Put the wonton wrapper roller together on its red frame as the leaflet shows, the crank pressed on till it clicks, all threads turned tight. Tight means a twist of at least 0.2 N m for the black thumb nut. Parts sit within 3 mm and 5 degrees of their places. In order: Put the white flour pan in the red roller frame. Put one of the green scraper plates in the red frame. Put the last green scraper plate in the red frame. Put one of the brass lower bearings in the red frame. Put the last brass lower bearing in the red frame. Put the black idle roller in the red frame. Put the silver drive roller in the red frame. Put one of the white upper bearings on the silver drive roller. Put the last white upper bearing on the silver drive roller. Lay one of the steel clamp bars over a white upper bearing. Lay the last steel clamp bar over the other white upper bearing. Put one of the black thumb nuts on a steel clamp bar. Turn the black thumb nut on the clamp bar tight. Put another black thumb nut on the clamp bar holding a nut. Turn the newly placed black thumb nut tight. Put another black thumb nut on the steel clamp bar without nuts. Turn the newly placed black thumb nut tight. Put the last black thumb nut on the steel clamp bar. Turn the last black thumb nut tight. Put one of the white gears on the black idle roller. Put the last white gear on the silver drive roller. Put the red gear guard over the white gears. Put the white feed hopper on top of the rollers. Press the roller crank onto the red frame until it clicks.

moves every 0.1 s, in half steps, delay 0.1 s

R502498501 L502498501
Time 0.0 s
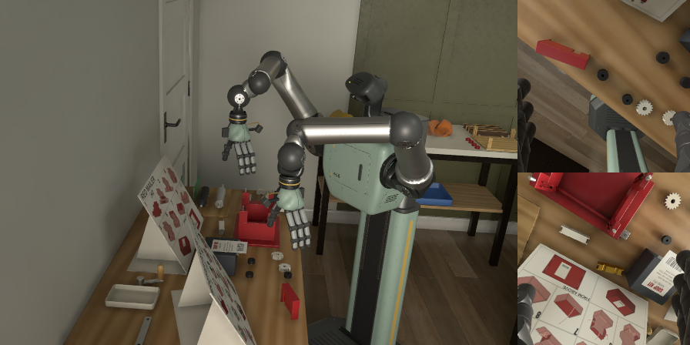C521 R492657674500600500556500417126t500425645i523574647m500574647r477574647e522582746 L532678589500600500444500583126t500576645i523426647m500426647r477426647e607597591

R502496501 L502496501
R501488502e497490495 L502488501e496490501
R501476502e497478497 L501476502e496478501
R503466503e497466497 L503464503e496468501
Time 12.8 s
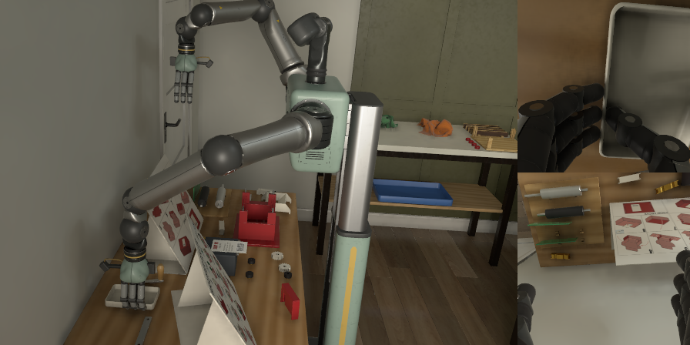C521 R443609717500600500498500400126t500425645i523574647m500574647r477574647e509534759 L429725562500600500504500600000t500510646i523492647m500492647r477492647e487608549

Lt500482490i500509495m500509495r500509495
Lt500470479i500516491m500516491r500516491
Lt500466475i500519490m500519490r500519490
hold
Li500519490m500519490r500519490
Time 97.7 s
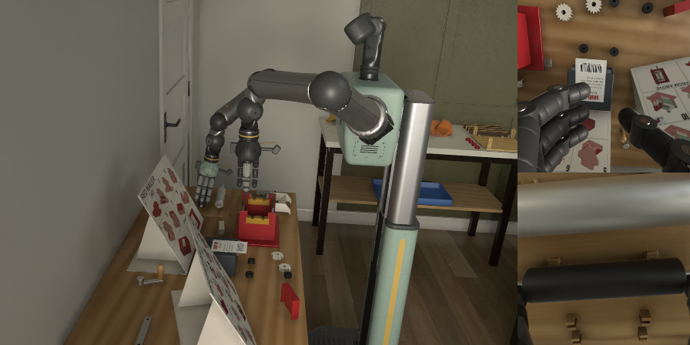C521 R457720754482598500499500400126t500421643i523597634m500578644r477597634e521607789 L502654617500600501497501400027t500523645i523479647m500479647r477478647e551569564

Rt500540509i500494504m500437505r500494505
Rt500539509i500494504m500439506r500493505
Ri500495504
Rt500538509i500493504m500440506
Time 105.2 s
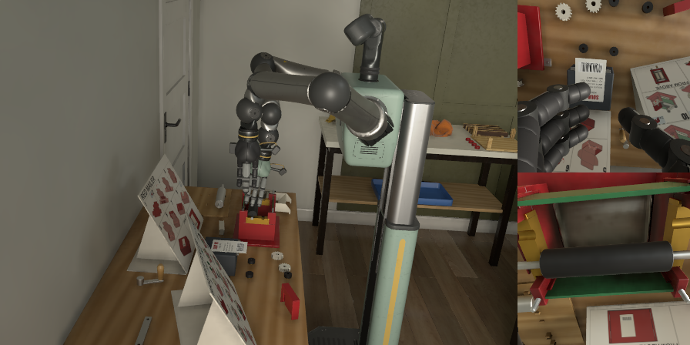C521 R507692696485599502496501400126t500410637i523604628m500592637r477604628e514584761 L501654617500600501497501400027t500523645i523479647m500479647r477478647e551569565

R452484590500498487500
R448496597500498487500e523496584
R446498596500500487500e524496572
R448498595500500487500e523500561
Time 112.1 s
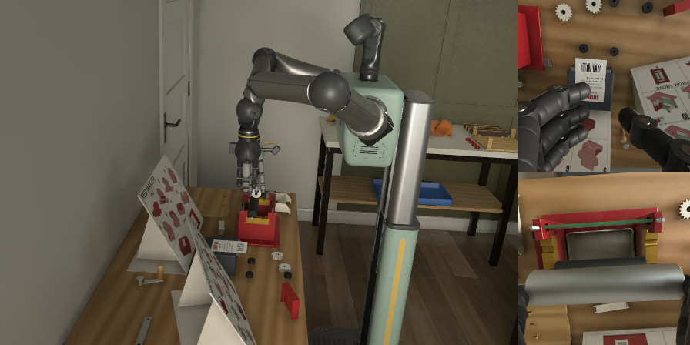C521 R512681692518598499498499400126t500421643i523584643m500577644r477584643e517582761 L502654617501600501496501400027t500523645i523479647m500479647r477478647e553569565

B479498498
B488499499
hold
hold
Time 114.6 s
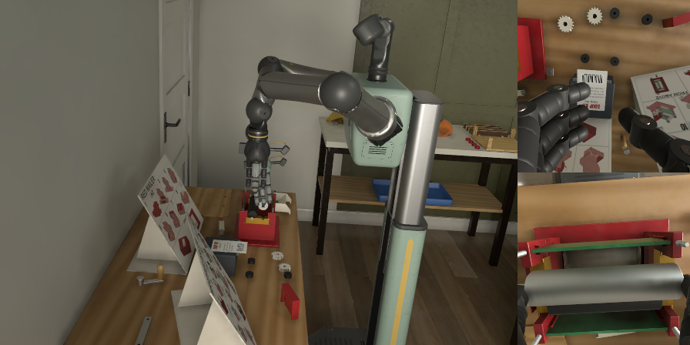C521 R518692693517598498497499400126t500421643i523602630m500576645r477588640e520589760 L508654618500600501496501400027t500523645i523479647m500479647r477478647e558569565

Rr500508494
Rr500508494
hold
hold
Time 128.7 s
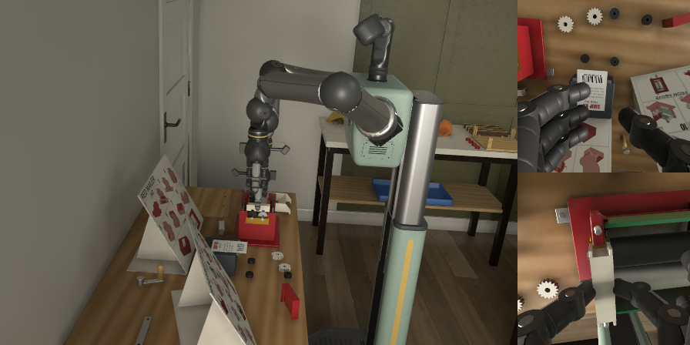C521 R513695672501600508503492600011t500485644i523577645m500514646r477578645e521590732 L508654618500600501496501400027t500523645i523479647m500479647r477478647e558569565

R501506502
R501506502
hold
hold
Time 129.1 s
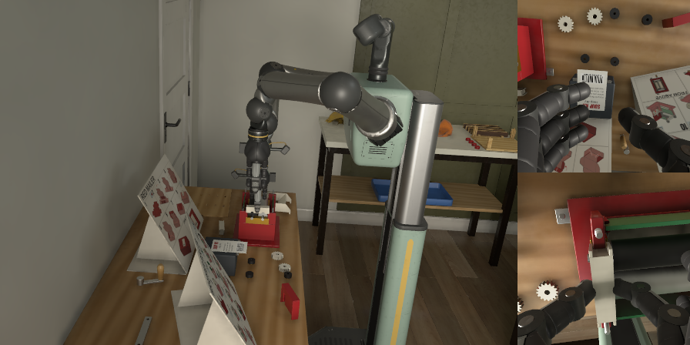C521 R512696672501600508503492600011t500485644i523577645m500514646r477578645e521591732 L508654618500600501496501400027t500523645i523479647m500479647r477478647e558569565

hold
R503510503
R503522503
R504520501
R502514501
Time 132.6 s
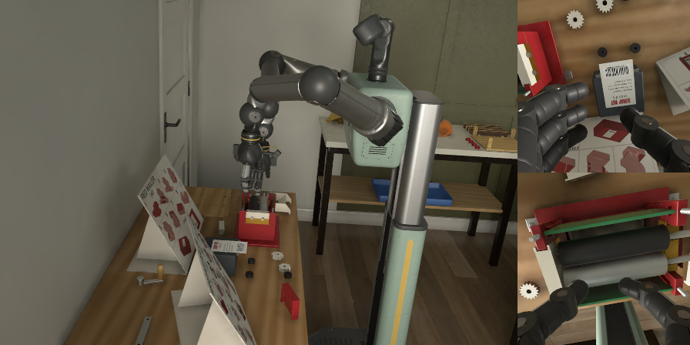C521 R513684694500600506515494599028t500476645i523602629m500522646r477603629e522581759 L501663637499600500467500406030t500525645i523477647m500477647r477478647e540568582

R505460595498514499500e532452589 L471540581501538504500e443506577
R506460598500514500500e540450587 L471538583499538502500e444512581
R506460598500514500500e543468592 L470538585499538502500e447518584
R503460599498516499500e546482595 L470540587501538504500e453520586
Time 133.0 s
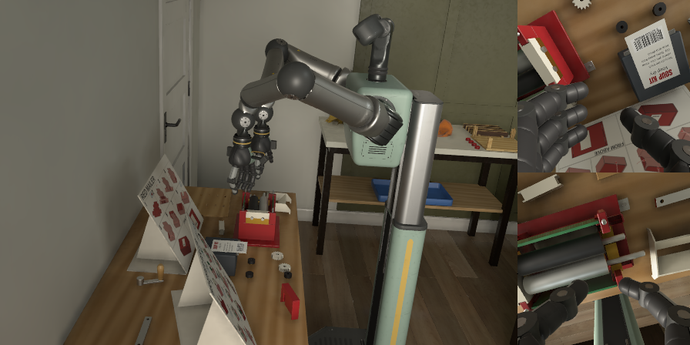C521 R513676715500600504526496596028t500476645i523602629m500522646r477603629e531572780 L494672656498600500441499419030t500525645i523477647m500477647r477478647e528570600

R502460597498516501500e552486591 L468540586501538504500e459520586
R504462597498514501500e557490586 L468540584499538504500
R505462595500514500500 L471538583499538504500
R504460597500516500500e568484571 L471544581499538502500
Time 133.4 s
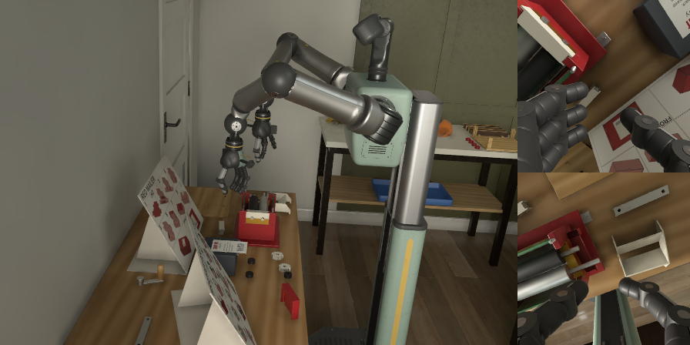C521 R513667737500600502537498593028t500476645i523602629m500522646r477603629e544569800 L486681675496600499420497440030t500525645i523477647m500477647r477478647e520574620

R505460595498514499500e575478562 L472552573499538502500
R503458593498514499500 L478566558499538504500
R502460589500514500500 L487580536499538504500e484564554
R503466578500514500500 L495592515499538504500e484576531
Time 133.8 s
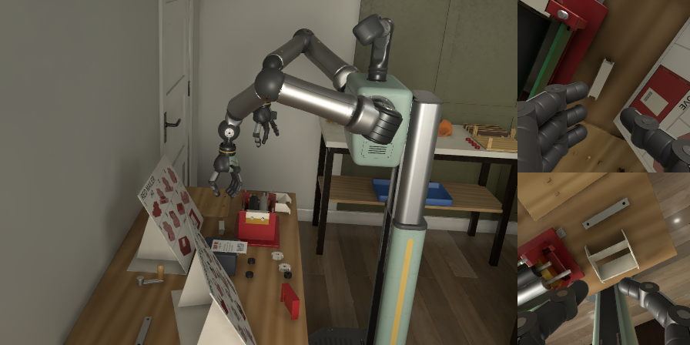C521 R514659758500600500548500588028t500476645i523602629m500522646r477603629e561568815 L481695690495600499406495465030t500525645i523477647m500477647r477478647e516585636

R503474559500510500500e540502527 L499594502499536504500e486582512
R502482536500506500500e524494511 L501584496499530502500e491572510
R502490513 L504568495499520502500
L503542497499510502500
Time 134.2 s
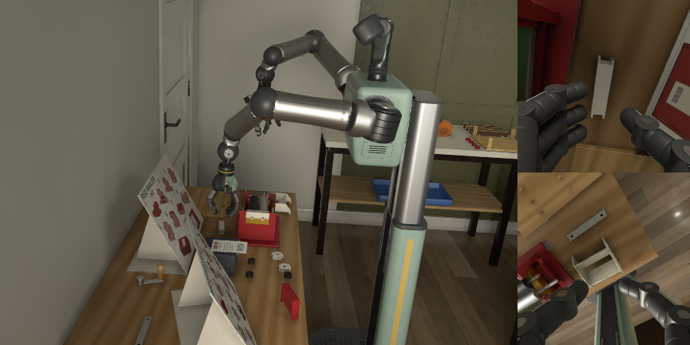C521 R514654770500600499553501585028t500476645i523602629m500522646r477603629e568568819 L480714691494600499401494489030t500525645i523477647m500477647r477478647e514600639

L502516499
hold
hold
hold
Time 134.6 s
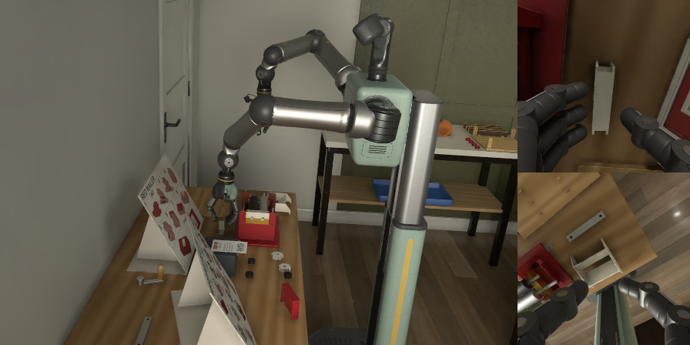C521 R514654770500600499553500585028t500476645i523602629m500522646r477603629e568568819 L480718691493600499401493492030t500525645i523477647m500477647r477478647e514601640

hold
R501498496
R502498494 L501498496
R502498494
L503498497
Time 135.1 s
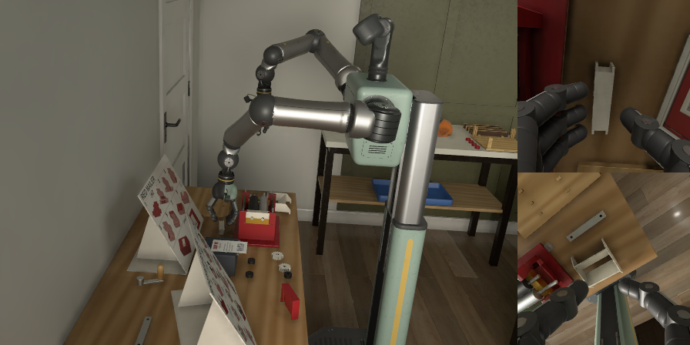C521 R514654769500600500553500585028t500476645i523602629m500522646r477603629e567567819 L480718691493600499401493492030t500525645i523477647m500477647r477478647e514601639

hold
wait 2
L501504498
L501508498
L502510499502500501500
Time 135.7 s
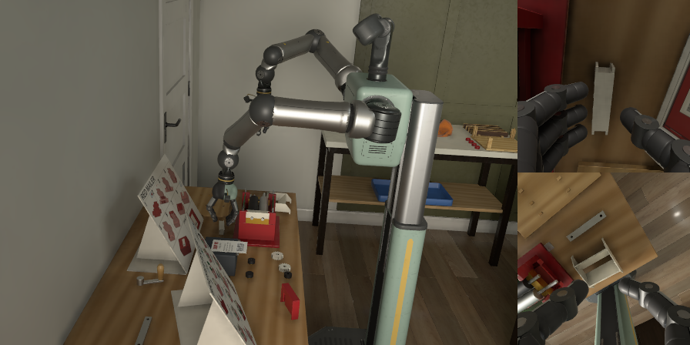C521 R514654770500600499553500585028t500476645i523602629m500522646r477603629e567567819 L480719691493600499401493492030t500525645i523477647m500477647r477478647e514602640

L502508499
L501510496
L501510498
L502510499e498522501
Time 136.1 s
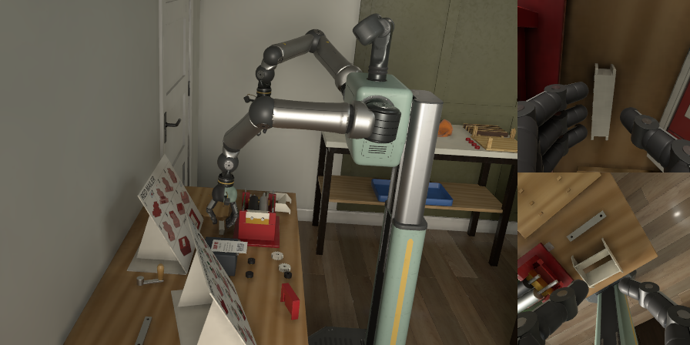C521 R514654769500600499553500585028t500476645i523602629m500522646r477603629e567567819 L480721691493600500401493492030t500525645i523477647m500477647r477478647e514604640

L502510499
L501510498
L502508499
L503506497e501516498
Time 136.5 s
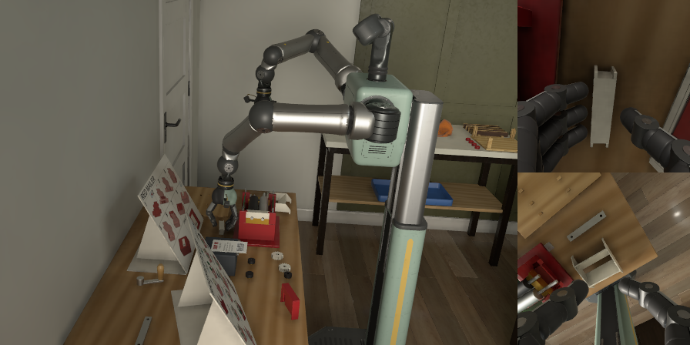C521 R514654769500600499553500585028t500476645i523602629m500522646r477603629e567567819 L480724691493600500401493492030t500525645i523477647m500477647r477478647e514607639

hold
hold
hold
Lt500499500i500502500m500502500r500502500
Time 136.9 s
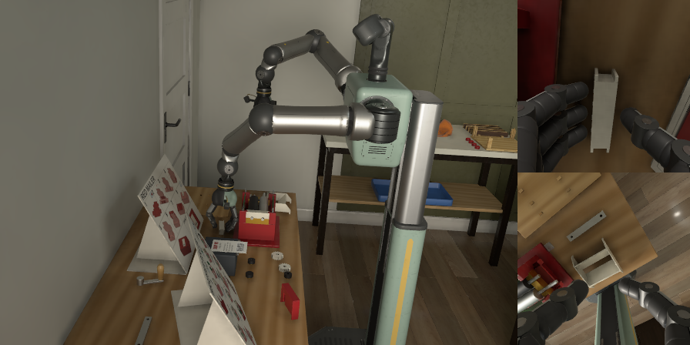C521 R514654769500600499553500585028t500476645i523602629m500522646r477603629e567568819 L480725691493600500401493492030t500525645i523477647m500477647r477478647e514608639

Lt500495500i500505500m500506500r500506500
Lt500492500i500508500m500509500r500509500
Lt500489500i500510500m500506500r500506500
L502498499t500495500i500505500m500506500r500506500
Lt500499500i500501500m500503500r500502500
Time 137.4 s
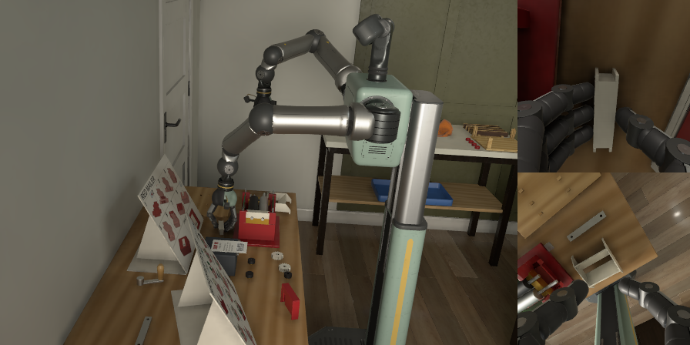C521 R514654769500600499553500585028t500476645i523602629m500522646r477603629e567568819 L480725691493600500401493492017t500518645i523484647m500484647r477484647e514608639

L502498499t500487495i500507497m500508497r500508497
Lt500473486i500514494m500515494r500515494
Lt500464477i500520490m500520490r500520490
Li500520491
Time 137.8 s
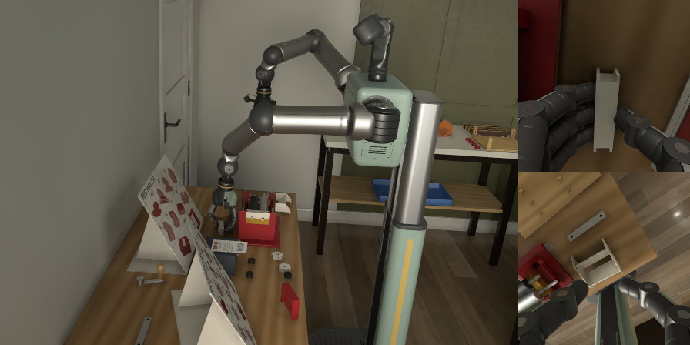C521 R514654770500600499553500585028t500476645i523602629m500522646r477603629e567568819 L480725691493600500401493492013t500516644i523485646m500486647r477486647e514608639

Lt500465478i500521491m500522490r500522490
Lt500466479
Li500522490
L502494499
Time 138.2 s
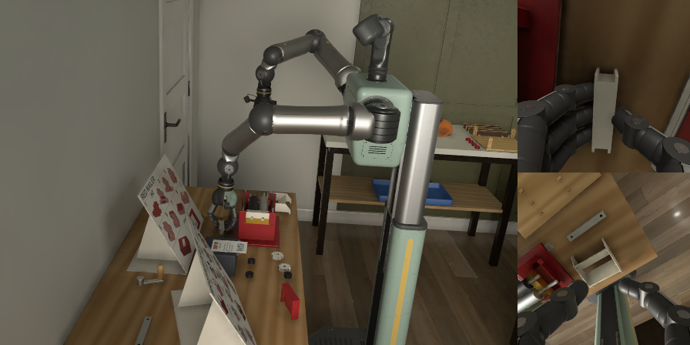C521 R514654769500600499553500585028t500476645i523602629m500522646r477603629e567568819 L480725691493600500401493492012t500515644i523485647m500485647r477486647e514608639

L501472498500496500500
L501444498500490500500
L502420499500470500500
L503406497501450498500
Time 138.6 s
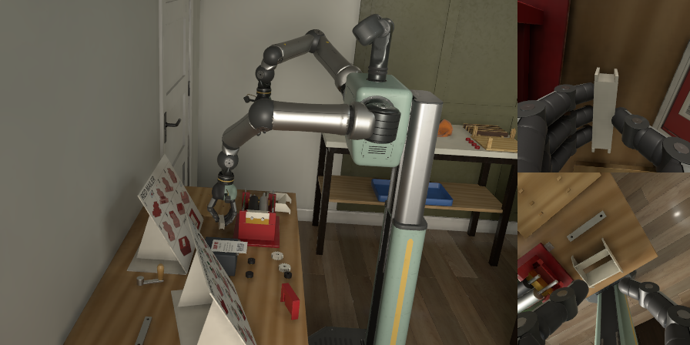C521 R514654770500600499553500585028t500476645i523602629m500522646r477603629e567568819 L480714691493600499402493481012t500515644i523485647m500485647r477486647e514602636

L504400499501442498500
L508402502501442498500e504454493
L526414516501440498500e505460506
L549432532501442498500e505468518
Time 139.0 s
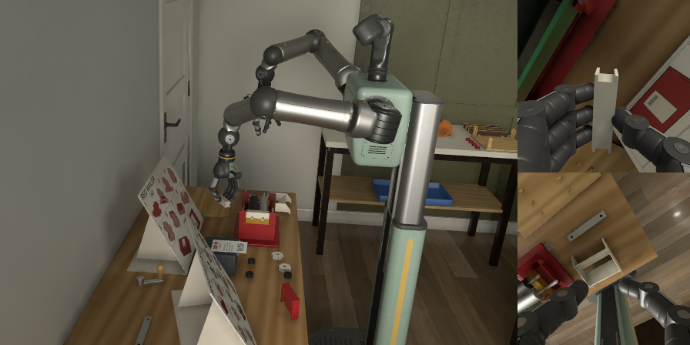C521 R514654769500600500553500585028t500476645i523602629m500522646r477603629e567568819 L482693692495600497420494440012t500515644i523485647m500485647r477486647e515592633

L568454544501440498500e506470529
L579476551498440499500e508472544
L582488554498440499500e509476553
L582492554498440499500e510482555
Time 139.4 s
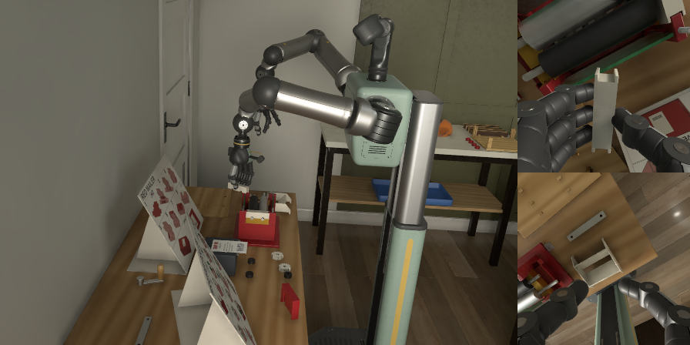C521 R514654770500600499553500585028t500476645i523602629m500522646r477603629e567567819 L498687704497600495454494411012t500515644i523485647m500485647r477486647e517585641

L579496551500442500500e511490553
L573504547500444500500e511496553
L550520530500458500500e505514539
L526534512500474500500
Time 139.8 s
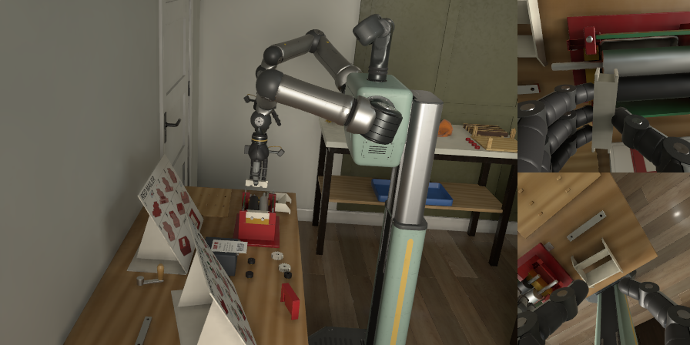C521 R514654770500600499553500585028t500476645i523602629m500522646r477603629e567567819 L513688714498600494491494401012t500515644i523485647m500485647r477486647e519585652

L508528500500488500500
hold
hold
hold
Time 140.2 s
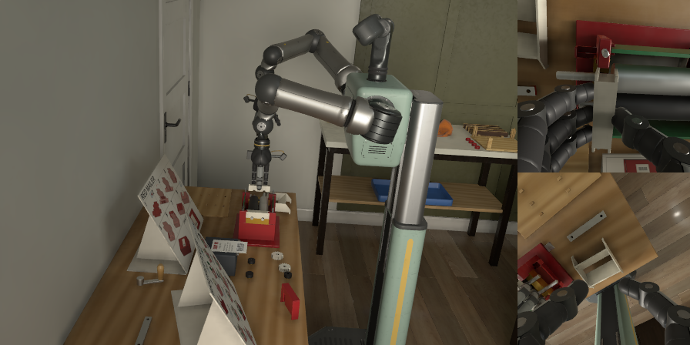C521 R514654769500600500553500585028t500476645i523602629m500522646r477603629e567567819 L513692714499600494496494400012t500515644i523485647m500485647r477486647e518588653

hold
L502498499
L502498499502500499500
L502498499508500500500
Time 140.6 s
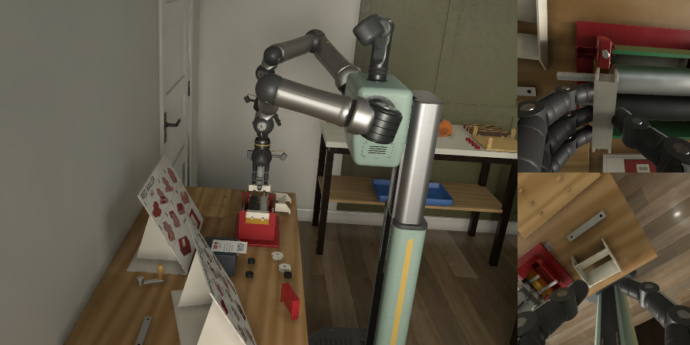C521 R514654770500600499553500585028t500476645i523602629m500522646r477603629e567567819 L513692714499600494496494400012t500515644i523485647m500485647r477486647e518588652

L503498497512500502500t500467480m500523489r500523489
L504498495513502500500
L503498497511502499500
hold
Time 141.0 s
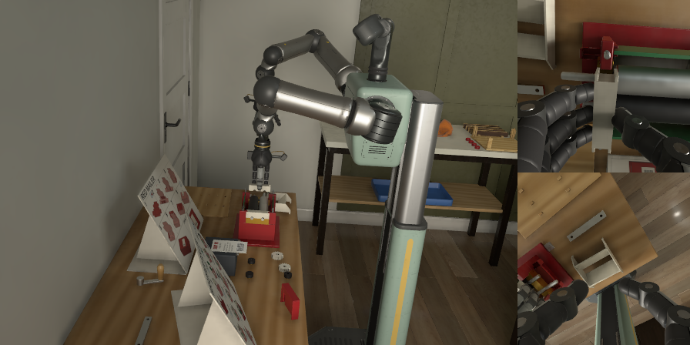C521 R514654769500600500553500585028t500476645i523602629m500522646r477603629e567567819 L514692714499600503495503400012t500515644i523485647m500485647r477486647e516589646

hold
hold
hold
L501506496
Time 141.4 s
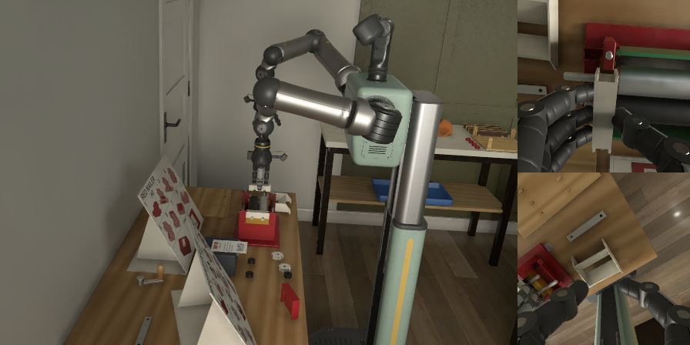C521 R514654770500600499553500585028t500476645i523602629m500522646r477603629e567568819 L514692715499600503495503400012t500515644i523485647m500485647r477486647e516589645

L501512496
L501512498
L501508498499500502500
L502508499
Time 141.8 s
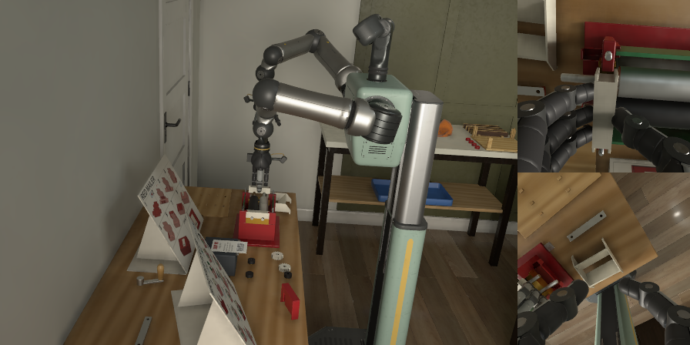C521 R514654769500600500553500585028t500476645i523602629m500522646r477603629e567567819 L513694714499600503495503400012t500515644i523485647m500485647r477486647e516590646

R502498499 L503506497
L503504497
hold
hold
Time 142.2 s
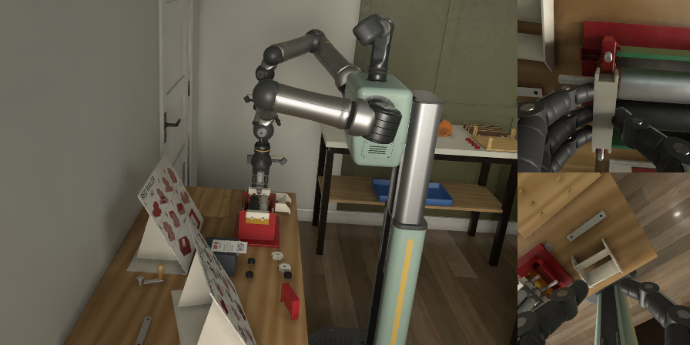C521 R514654770500600499553500585028t500476645i523602629m500522646r477603629e567567819 L513696714498600503495503400012t500515644i523485647m500485647r477486647e516591646

hold
L502508499
L502520499
L502520499
L502514499
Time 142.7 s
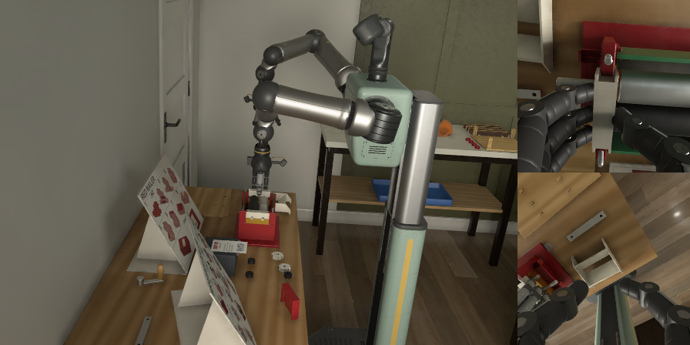C521 R514654770500600499553500585028t500476645i523602629m500522646r477603629e567568819 L513699714499600503495503400012t500515644i523485647m500485647r477486647e516594647

L503506497
hold
hold
L501498498
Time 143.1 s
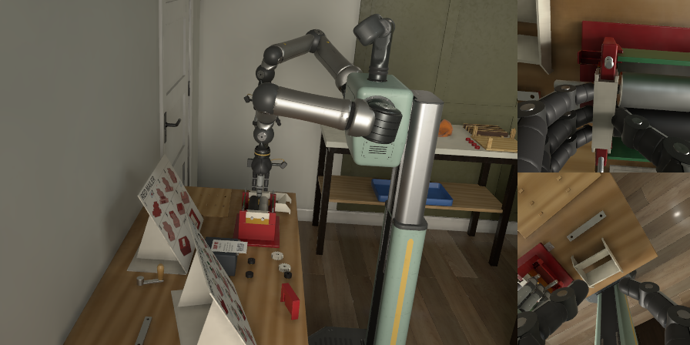C521 R514654770500600499553500585028t500476645i523602629m500522646r477603629e567567819 L514699715498600503495503400012t500515644i523485647m500485647r477486647e516594647

hold
hold
Lt500468481
hold
